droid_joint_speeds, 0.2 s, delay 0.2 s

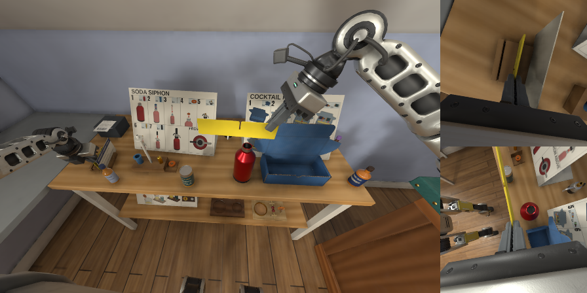R joints 73 36 -53 102 -86 96 -27, 439 -87 331, 0 44 -90, 100 0 0, 2. L joints 41 65 -54 52 -99 53 -1, 465 606 52, 29 9 -95, 30 -96 0, 2. Torso joints 453. Base. Camera 120 9 567, 69 8 -72, 11 -99 0

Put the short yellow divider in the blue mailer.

[0.00, 0.00, 0.00, 0.00, 0.00, 0.00, 0.00, 1.00, 0.12, 0.27, 0.04, 0.37, -0.02, 0.26, 0.17, 1.00, 0.000, 0.000, 0.000, 0.00]
